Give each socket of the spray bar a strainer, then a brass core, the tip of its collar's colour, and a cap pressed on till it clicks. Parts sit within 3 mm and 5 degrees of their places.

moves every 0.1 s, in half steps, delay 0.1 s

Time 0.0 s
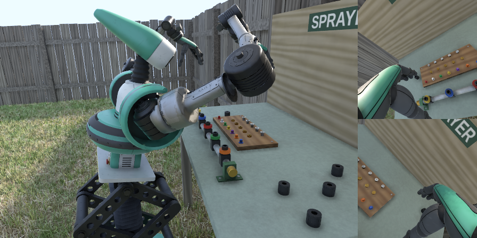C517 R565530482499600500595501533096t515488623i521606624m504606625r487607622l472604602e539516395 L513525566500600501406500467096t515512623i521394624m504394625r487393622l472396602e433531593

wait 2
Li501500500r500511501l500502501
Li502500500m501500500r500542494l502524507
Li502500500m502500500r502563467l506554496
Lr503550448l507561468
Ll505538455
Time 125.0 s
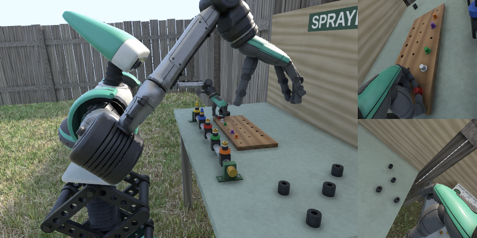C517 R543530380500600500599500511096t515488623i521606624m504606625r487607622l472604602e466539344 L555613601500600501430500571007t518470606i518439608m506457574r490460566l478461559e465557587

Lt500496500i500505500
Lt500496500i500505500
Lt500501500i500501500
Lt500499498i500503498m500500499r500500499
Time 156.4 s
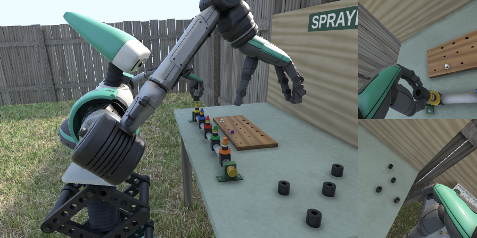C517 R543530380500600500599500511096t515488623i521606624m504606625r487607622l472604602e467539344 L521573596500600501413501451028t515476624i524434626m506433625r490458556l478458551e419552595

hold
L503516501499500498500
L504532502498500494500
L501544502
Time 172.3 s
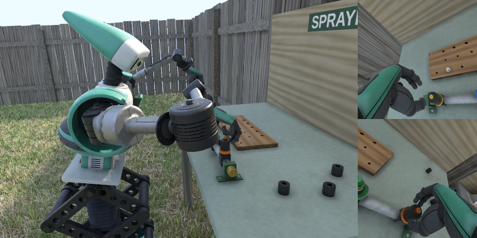C517 R536587458501600498600499499040t515519625i524574625m506574626r490540564l478540558e504540374 L521564596500600500412500452030t515476624i524431626m506431626r490460566l478461560e422550595

R496476498504500502500
R500484500r500500501
hold
hold
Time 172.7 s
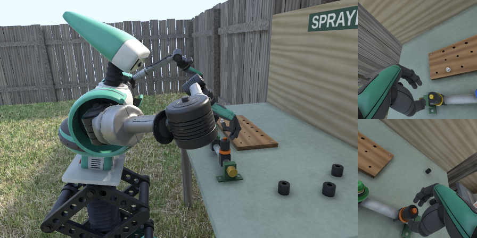C517 R535583458500600500600500499040t515519625i524574625m506574626r490540566l478539559e503538372 L521564596500600500412500452030t515476624i524431626m506431626r490460566l478461560e422551595

hold
Rt500506500i500495500m501493500
Rt500512500i500489500m501488500
Rt500512500i500488500m500488499
Rt500505500i500495500m500493499
Rt500504500i500496500
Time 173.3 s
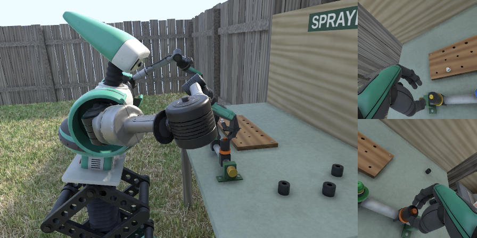C517 R535583458500600500600500499020t515529625i524565625m506564626r490540566l478539559e503538373 L521564596500600500412500452030t515476624i524431626m506431626r490460566l478461560e422551595

Rt500505498i499497499m500497499r500500499
Rt500502500i500498500m500499500r500500501
Rr500500501
R500502500m500501501r500500501
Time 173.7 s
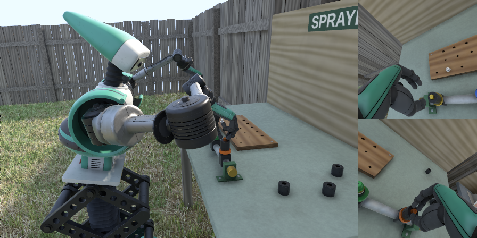C517 R535583458500600500600500499011t515534624i523561625m506560625r490540566l478539559e503538373 L521564596500600500412500452030t515476624i524431626m506431626r490460566l478461560e422551595

R500508500
R500514500499502498500r500500499
R500516500
R499522498498500501500
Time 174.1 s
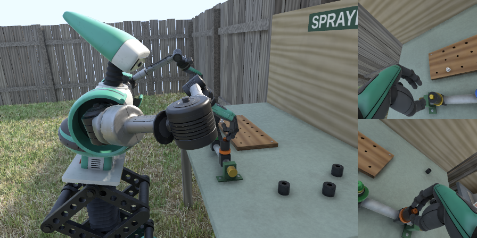C517 R535584458501600500600499498013t515533625i524560625m506560625r490540566l478539559e503538373 L521564596500600500412500452030t515476624i524431626m506431626r490460566l478461560e422551595

R499528498
R499532498
R499534498m500502501
R499536498t500501499i500502501m500503501
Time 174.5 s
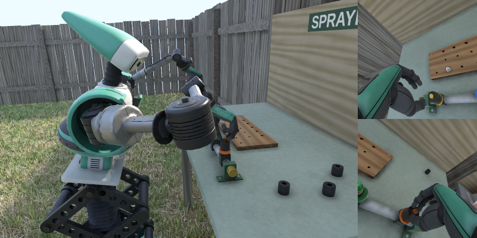C517 R536584458503600500600497498012t515532625i524559625m506559625r490540566l478539559e503539373 L521564596500600500412500452030t515476624i524431626m506431626r490460566l478461560e422550595

hold
R499528498t500502499
R498514497i501503502m501504502
R496502498t501504500i500502501m500501501
R497490499t501507498i500499499m500498499r500500498l501500498
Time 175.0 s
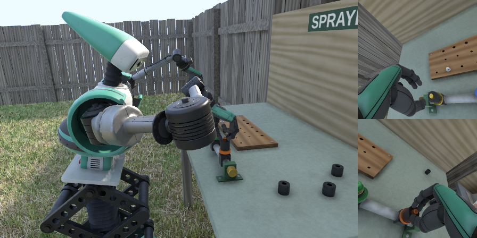C517 R536584458502600500600498498012t515532624i523559625m506560625r490540566l478539559e503539373 L521565596500600500412500452030t515476624i524431626m506431626r490460566l478461560e422551595

R499484498t500499500i500501500m500501500r500500501l501500500
Rt500497501r500500501
R499494498m500501501
hold
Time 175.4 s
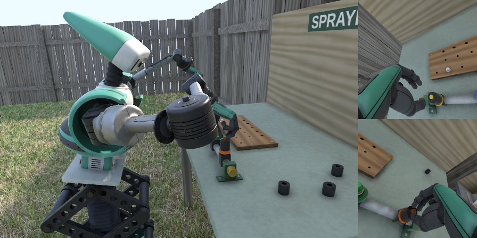C517 R535582458501600500600499498011t515534624i523560625m506561625r490540566l479539559e503538373 L521564596500600500412500452030t515476624i524431626m506431626r490460566l478461560e422551595

hold
R500498500t500495500i500506500m500506500
R500492500t500489500i500511500m500512500
R500484500t500484500i500516500m500516500
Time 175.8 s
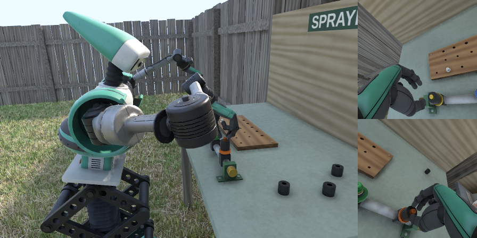C517 R535582458500600499600500498019t515530625i524564625m506564625r490540566l479539559e503538373 L521564596500600500412500452030t515476624i524431626m506431626r490460566l478461560e422551595

R501476497t500485500i500514500m500514500
R509470492t500491500
R521470481
R542490462
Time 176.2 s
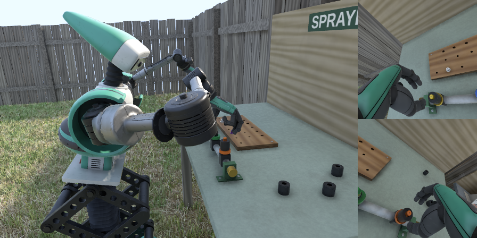C517 R537577457500600499600500498051t515514625i524580625m506580625r490540566l479539559e503536373 L521564596500600500412500452030t515476624i524431626m506431626r490460566l478461560e422551595

R560516442
R570540432
R572552431
R569558435
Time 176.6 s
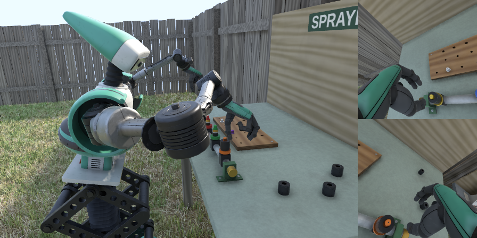C517 R549581446500600499600500498052t515513625i524580625m506580625r490540566l479539559e498540365 L521564596500600500412500452030t515476624i524431626m506431626r490460566l478461560e422551595

R568560436500500500500
R566560437
R565558436
R564556438
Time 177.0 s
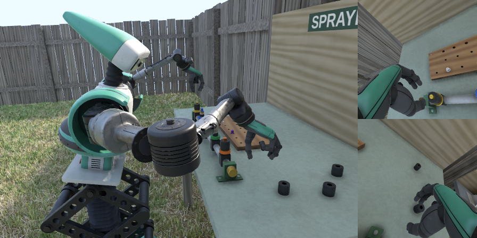C517 R562593433499600500600501499052t515513625i524580625m506580625r490540566l479539559e493546360 L521564596500600500412500452030t515476624i524431626m506431626r490460566l478461560e422551595

R562550442e493512493
R552538452
R538522464
R520510479
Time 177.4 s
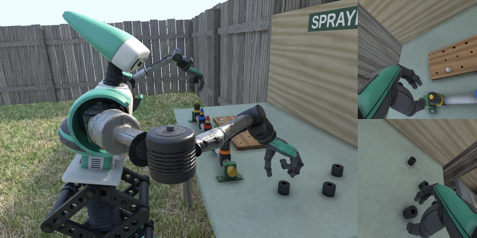C517 R574602421499600500600501499052t515513625i524580625m506580625r490540566l479539559e492549358 L521564596500600500412500452030t515476624i524431626m506431626r490460566l478461560e422550595

R507502493
hold
hold
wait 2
R499520503t500506500i500495500m500495500
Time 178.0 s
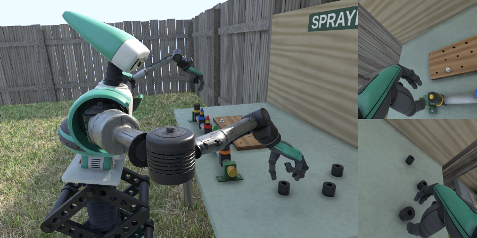C517 R576603420500600500600500498052t515513625i524580625m506580625r490540566l479539559e492550358 L521564596500600500412500452030t515476624i524431626m506431626r490460566l478461560e422550595

R499538506
R499542503t500506500i500495500m500495500
R501530502t500505500i500495500m500495500
R500516500502500499500t500504500i500495500m500495500
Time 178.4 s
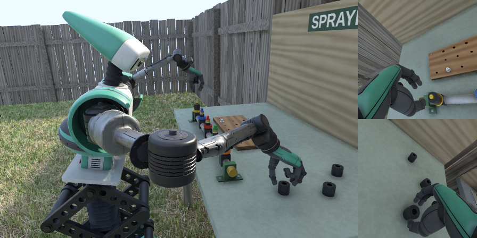C517 R576609420500600500600500498042t515519625i524575625m506576625r490540566l479539559e492551359 L521564596500600500412500452030t515476624i524431626m506431626r490460566l478461560e422550595

Rt500504500i500495500m500495500
Rt500505500i500495500m500495500
Rt500505500i500495500m500495500
Rt500501500i500495500m500497500
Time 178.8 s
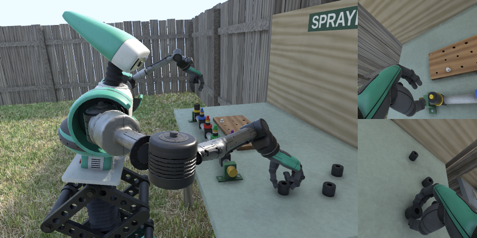C517 R576611420500600500600500498031t515524625i524569625m506570626r490540566l479539559e492552358 L521564596500600500412500452030t515476624i524431626m506431626r490460566l478461560e422550595

R500500500t500504499i500499500m500498499
Rt501509498i500498499m500497498r500500498l500500499
Rt501513497i499497499m500496498r500500497l500500497
R500498500r500500497
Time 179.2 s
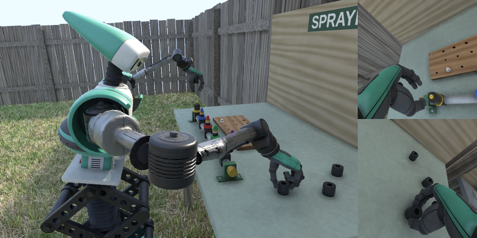C517 R576611420500600500600500498029t515524625i524568626m506568625r490540566l479539559e492552358 L521564596500600500412500452030t515476624i524431626m506431626r490460566l478461560e422550595

R500492500i499495499m500494499r500500497l501500497
R498482501r500500497
R495466506r500500497l501501498
R490452514500498500500m500494498r500500497l500500498
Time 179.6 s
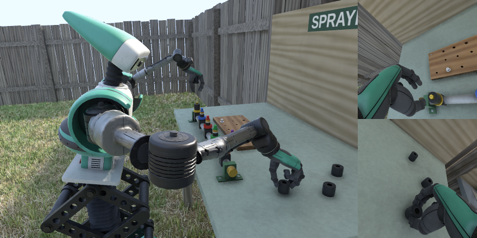C517 R576610420500600500600500499028t515525624i524568625m506568626r490540562l479539556e492552358 L521564596500600500412500452030t515476624i524431626m506431626r490460566l478461560e422550595

R479438534500496500500
R468428552500494500500r500501497l500500498
R459426567498494501500
R454430573498494501500e521468524
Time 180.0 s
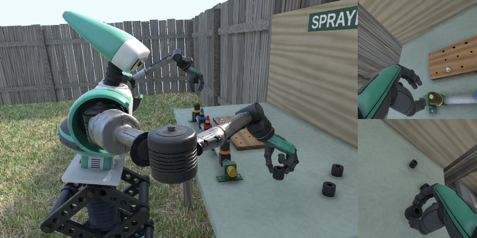C517 R572598427501600500600499501028t515525624i524568625m506568626r490540559l479540553e493548359 L521564596500600500412500452030t515476624i524431626m506431626r490460566l478461560e422550595

R452436579500494500500r500501499l500501499e524468527
R451440580e527466535
R449444581501496502500
R449444584501494502500r499501499l500501499
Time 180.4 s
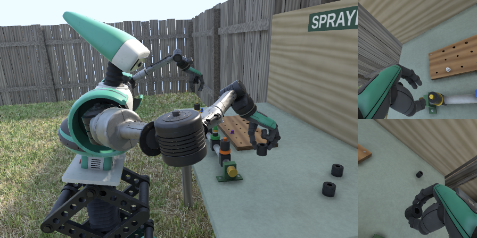C517 R562585442500600500600500504028t515525624i524568625m506568626r490541557l478541552e498542365 L521565596500600500412500452030t515476624i524431626m506431626r490460566l478461560e422551595

R445454586499494503500
R447456588500494500500
R447460588500494500500
R443466590500494500500
